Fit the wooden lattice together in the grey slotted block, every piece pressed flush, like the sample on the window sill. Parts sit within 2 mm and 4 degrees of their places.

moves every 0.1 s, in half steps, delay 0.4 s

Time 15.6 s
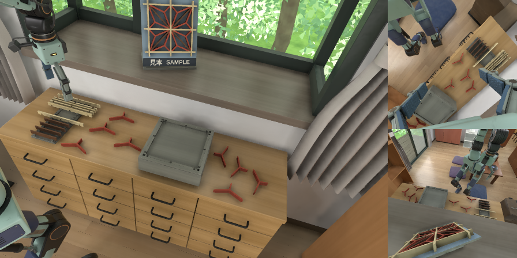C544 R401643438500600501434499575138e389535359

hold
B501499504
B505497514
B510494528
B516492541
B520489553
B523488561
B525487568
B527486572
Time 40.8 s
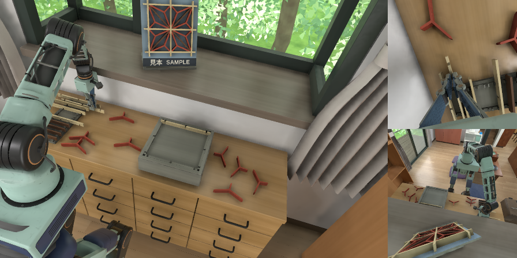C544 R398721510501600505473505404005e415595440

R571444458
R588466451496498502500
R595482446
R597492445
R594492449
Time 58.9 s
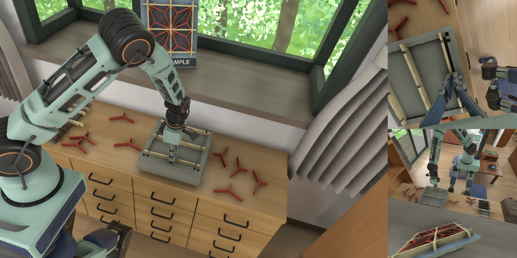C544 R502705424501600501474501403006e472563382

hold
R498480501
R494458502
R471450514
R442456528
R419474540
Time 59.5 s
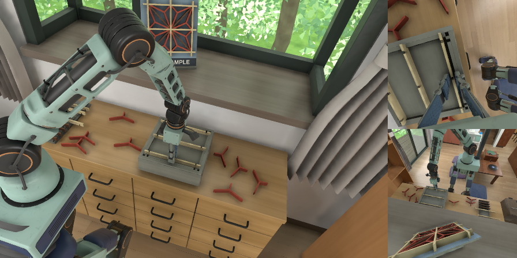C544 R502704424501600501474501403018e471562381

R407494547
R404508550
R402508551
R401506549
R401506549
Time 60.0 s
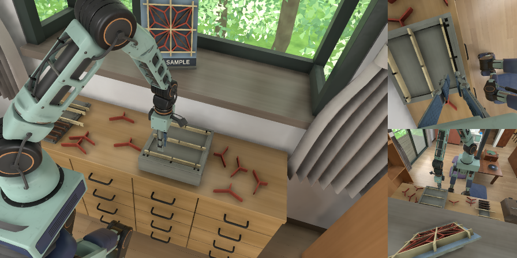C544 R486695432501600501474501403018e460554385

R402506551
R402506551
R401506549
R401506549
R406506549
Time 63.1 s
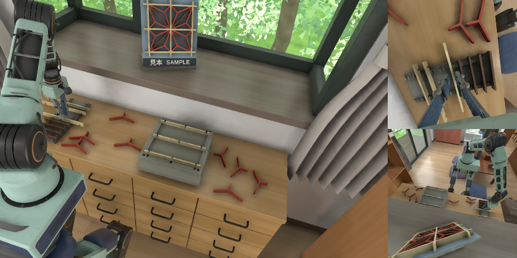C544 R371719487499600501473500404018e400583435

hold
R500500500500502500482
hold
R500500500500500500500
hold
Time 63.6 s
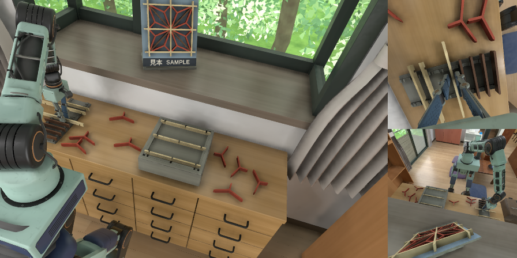C544 R371722487499600501473500404018e400585436

hold
hold
hold
hold
R500480500
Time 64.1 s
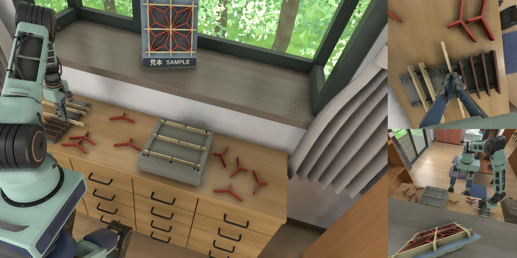C544 R371722487499600501473500404005e400585436

R502456499
R513432495500504500500
R529422490500508500500
R554436480498514501500
R581456471498522501500
R597476467498528501500
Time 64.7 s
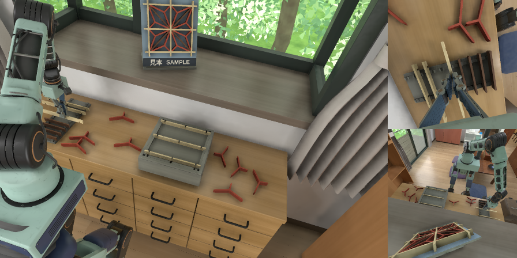C544 R372713487499600501471501404005e401578433

R599484466497528499500
R599490466497528499500
R599490468499528498500
R597488467500528500500
R599488466500528500500
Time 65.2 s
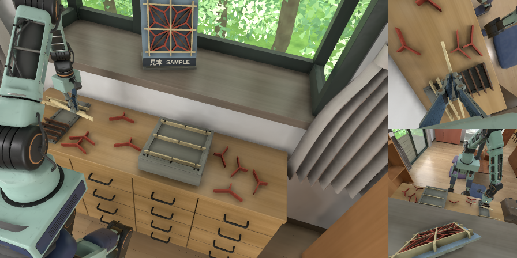C544 R393701480499600501452500412005e413565424

R599488466498528501500
R599488468497528499500
R600488465497528499500
R600488465499528498500
R597490467500526500500
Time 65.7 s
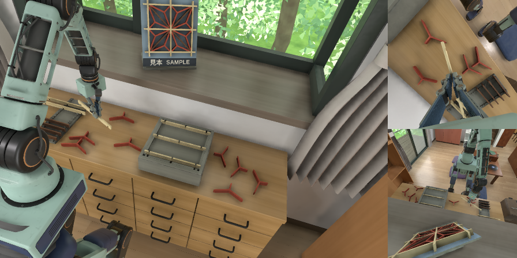C544 R421698471499600501431500428005e426558416

R597488469500528500500
R601488467499528498500
R599488466499528498500
R597488467500528500500
R599488466500528500500
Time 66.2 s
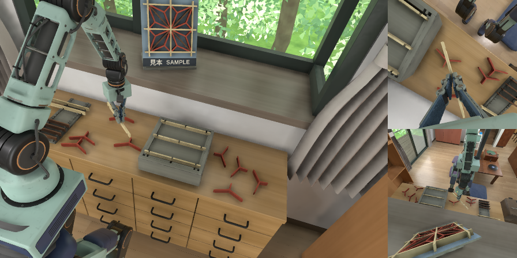C544 R449695463499600501414500449005e437555409

R601488467500528500500
R597488467500528500500
R601488467499528498500
R599488468499528498500
R597488469502528499500
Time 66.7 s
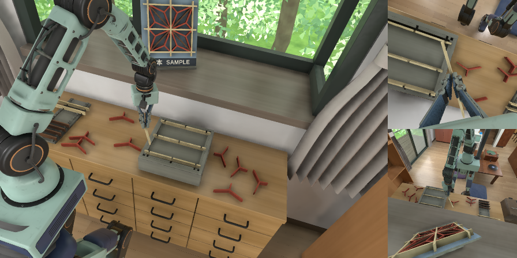C544 R476692454500600501404500473005e448556402

R597488467502526499500
R599488466499528498500
R599490468499528498500
R597496469502528499500
R593506468502526499500
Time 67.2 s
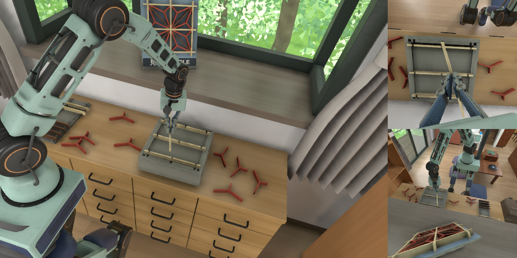C544 R504688445500600501400500500005e458559397

R571532478499520498500
R545554488499512498500
R519552494
R506536498
R500518500
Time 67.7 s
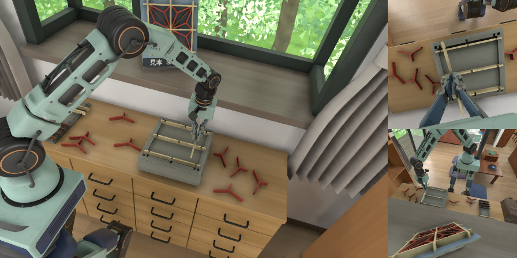C544 R529690437500600501403500524005e470569396

hold
hold
R498500501
hold
hold
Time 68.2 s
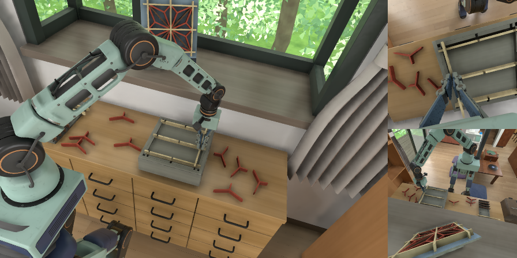C544 R531698437501600501403501526005e473574397

hold
R502502499
R501504497499502498500
R500508496498502496500
R499508498
R500508500
R500510500
R500510500
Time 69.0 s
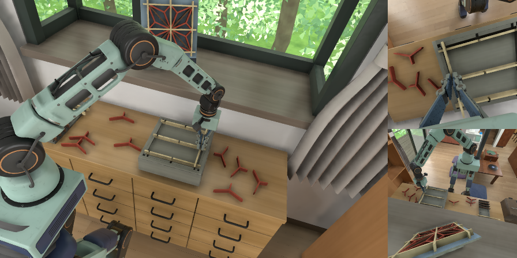C544 R531699436502600500404502527005e473574398

R498510501
R500508500
R500508500
R500508500
R500510500
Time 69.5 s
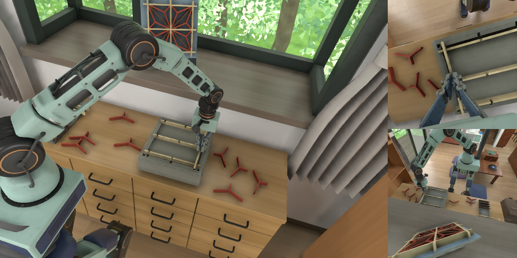C544 R531702436502600500404502527005e473575398

R500510500
R500510500
R500508500
R500506500
R501504502
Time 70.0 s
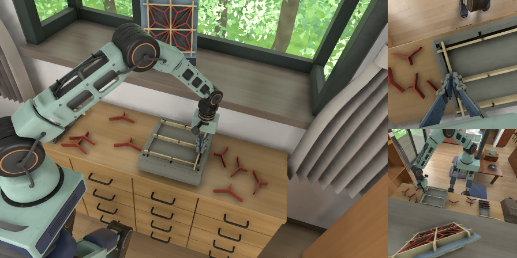C544 R531704436502600500404502526005e474577399

hold
hold
R500500500
hold
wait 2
R500500500500500500512
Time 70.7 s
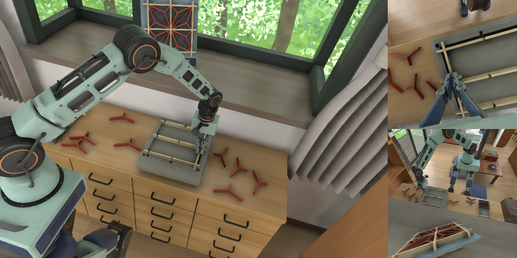C544 R531705436502600500404502526005e474577399

hold
hold
hold
hold
hold
R498482501
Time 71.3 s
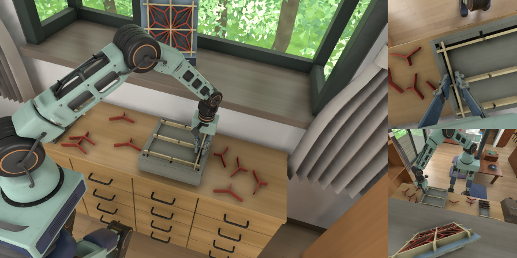C544 R531705436502600500404502526018e474577399

R493462503500498500500
R469452515500490500500
R442456526500484500500
R417474536500478500500
R409496542498474501500
R403506544498474501500
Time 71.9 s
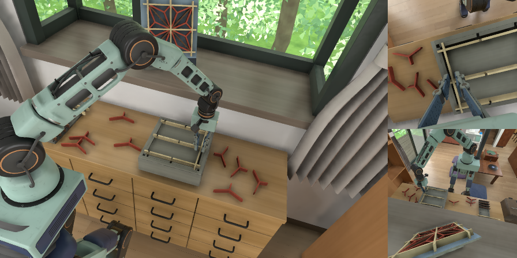C544 R529699437502600500403502523018e471572398

R402504545498474501500
R403504544499472503500
R402506545499472503500
R402506545500472500500
R402504545500474500500
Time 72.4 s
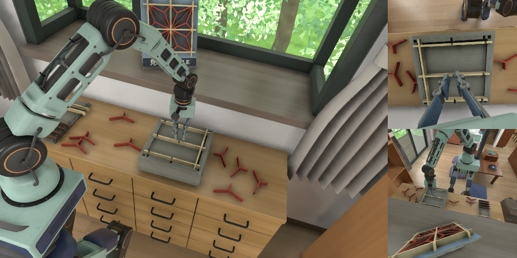C544 R504696448503600500400503500018e459563402

R403504544499474503500
R402504545499472503500
R402504545500472500500
R403504544500474500500
R404504546501474502500
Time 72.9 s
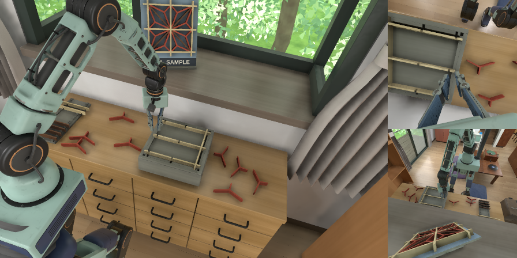C544 R479697459502600500403502477018e450561407

R404504546501472502500
R403504544499472503500
R400504545498472501500
R403506544500474500500
R402504546503474501500
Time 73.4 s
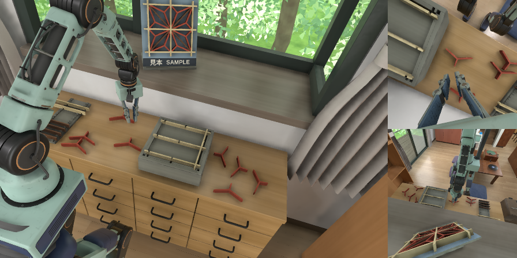C544 R449698472501600501413502450018e436561415

R403504544501474502500
R403504544500472500500
R402504545500472500500
R402504545501472502500
R402504545501474502500
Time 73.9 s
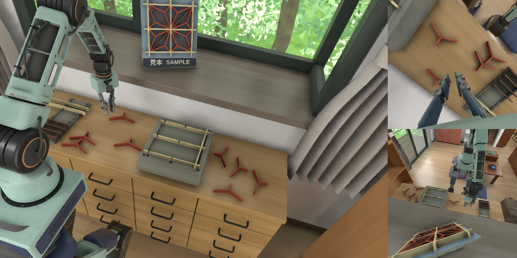C544 R422700484501600500429501430018e425565423

R402504546501474502500
R402506546501472502500
R404506546503472501500
R403512544503474501500
R407520542501476502500
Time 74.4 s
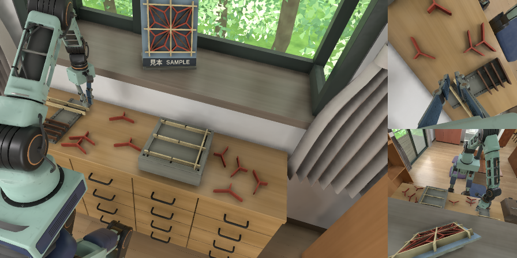C544 R394701495500600500449500414018e413574431

R433544532500482500500
R458560519503488501500
R481554508503494501500
R495538504
R499518503
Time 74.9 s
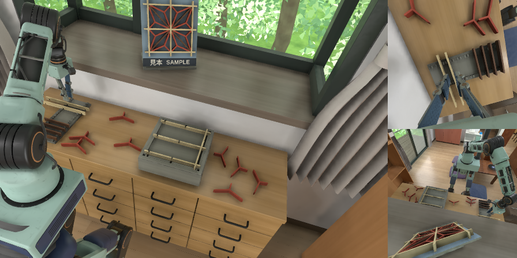C544 R370706506500600499470499404018e400589438

hold
hold
hold
hold
R500512500
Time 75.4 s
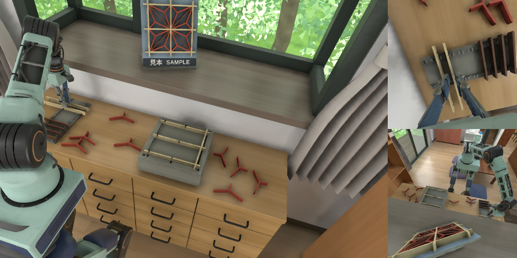C544 R367715507499600500473500404018e398596440

R500524500
R500530500
R501526502
R501518502
R501510502
